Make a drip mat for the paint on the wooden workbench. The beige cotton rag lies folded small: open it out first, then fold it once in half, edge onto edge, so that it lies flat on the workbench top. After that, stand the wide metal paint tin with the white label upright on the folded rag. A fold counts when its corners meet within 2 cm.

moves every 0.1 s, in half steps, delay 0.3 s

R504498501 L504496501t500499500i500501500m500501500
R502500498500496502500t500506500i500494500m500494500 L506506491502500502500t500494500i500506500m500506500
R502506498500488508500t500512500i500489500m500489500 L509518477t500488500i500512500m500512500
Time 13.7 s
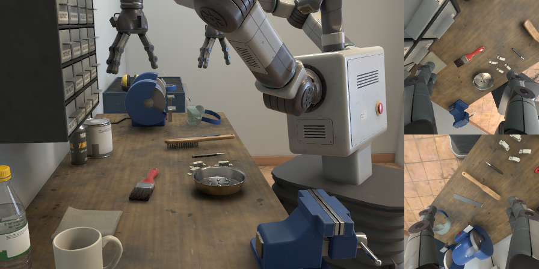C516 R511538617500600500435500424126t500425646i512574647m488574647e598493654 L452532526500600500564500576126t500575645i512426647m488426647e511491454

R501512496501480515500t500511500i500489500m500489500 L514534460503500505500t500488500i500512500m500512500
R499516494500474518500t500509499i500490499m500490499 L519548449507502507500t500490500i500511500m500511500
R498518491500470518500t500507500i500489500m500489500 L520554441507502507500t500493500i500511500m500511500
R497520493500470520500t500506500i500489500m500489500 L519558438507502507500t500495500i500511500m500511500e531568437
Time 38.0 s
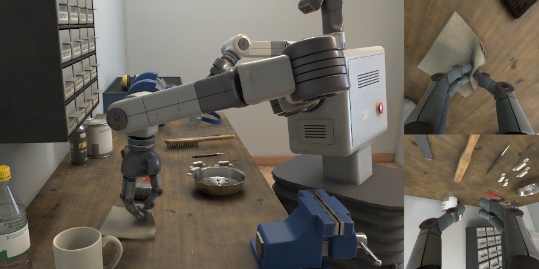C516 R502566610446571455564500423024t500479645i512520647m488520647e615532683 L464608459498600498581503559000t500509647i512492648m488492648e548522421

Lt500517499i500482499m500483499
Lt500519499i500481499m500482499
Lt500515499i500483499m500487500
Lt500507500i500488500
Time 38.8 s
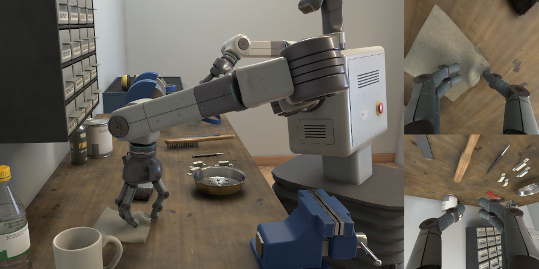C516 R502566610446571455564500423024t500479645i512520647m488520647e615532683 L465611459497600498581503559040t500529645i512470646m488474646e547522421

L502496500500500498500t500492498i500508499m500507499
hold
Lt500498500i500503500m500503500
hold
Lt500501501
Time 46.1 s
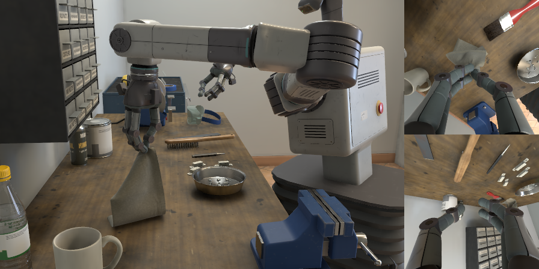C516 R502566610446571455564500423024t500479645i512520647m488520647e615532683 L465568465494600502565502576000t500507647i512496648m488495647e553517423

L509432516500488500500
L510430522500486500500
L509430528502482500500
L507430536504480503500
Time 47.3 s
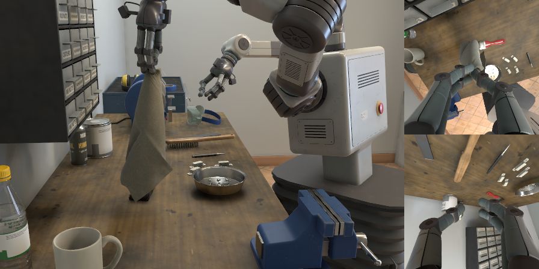C516 R502566610446571455564500423024t500479645i512520647m488520647e615533683 L467526490490599503527500596000t500507647i512496648m488495647e543499433

L492494590505478503500e444478536
L490496590507478504500e449476539
L490496590505478503500e449478543
L492494590505478503500e450476547
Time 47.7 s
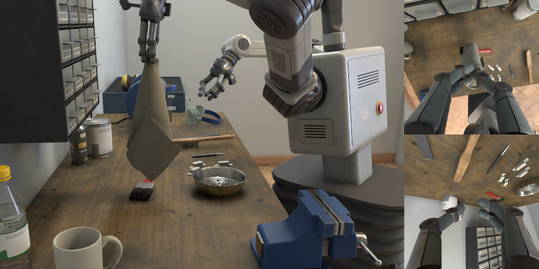C516 R502566610446571455564500423024t500479645i512520647m488520647e615532683 L465524507487599504512497599000t500507646i512496648m488495647e536494438

L492494592507478504500e449478551
L492494592507478504500e449480553
L490498590505478503500e448482557
L491506586505480503500e450486557
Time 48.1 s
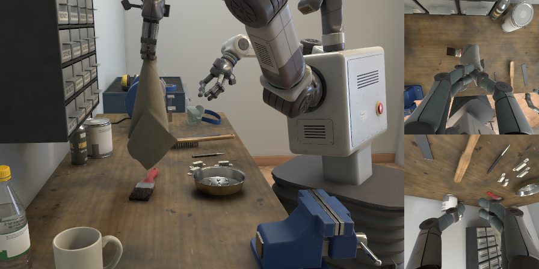C516 R502566610446571455564500423024t500479645i512520647m488520647e615533683 L462523526485599506496494600000t500507646i512496648m488495647e526489447

L492516578505482503500e451496551
L493528564505484503500e455504542
L494534552504486501500e466500538
L495540544504490501500e471500533
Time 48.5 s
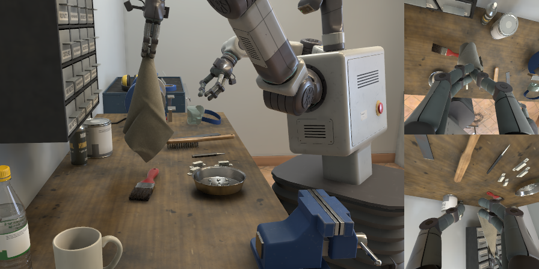C516 R502566610446571455564500423024t500479645i512520647m488520647e615532683 L459524545482598506480490598000t500507646i512496648m488495647e515485458

L498544540502492500500e465510530
L497542534502492500500e468510526
L496534528502492500500
L501516515
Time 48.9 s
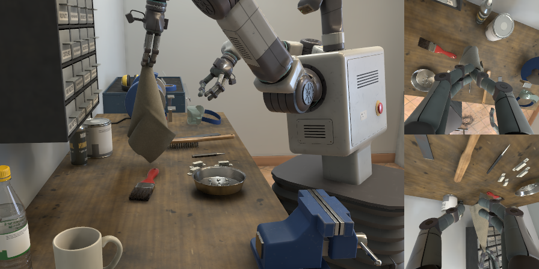C516 R502566610446571455564500423024t500479645i512520647m488520647e615532683 L457533557481598507471488595000t500507646i512496648m488495647e508485466

L505504503
hold
hold
hold
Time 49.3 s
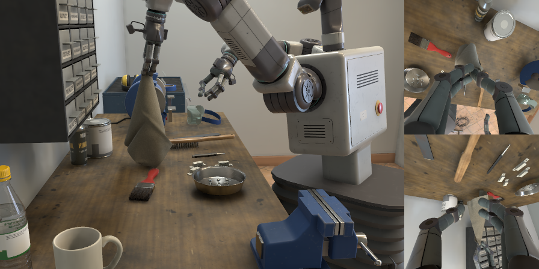C516 R502566610446571455564500423024t500479645i512520647m488520647e615532683 L457539561480598507467487594000t500507646i512496648m488495647e504486470

hold
L502496500
hold
hold
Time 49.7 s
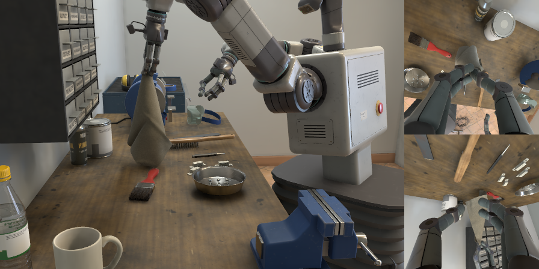C516 R502566610446571455564500423024t500479645i512520647m488520647e615532683 L457539561480598507467487594000t500507646i512496648m488495647e504486470

hold
hold
hold
hold
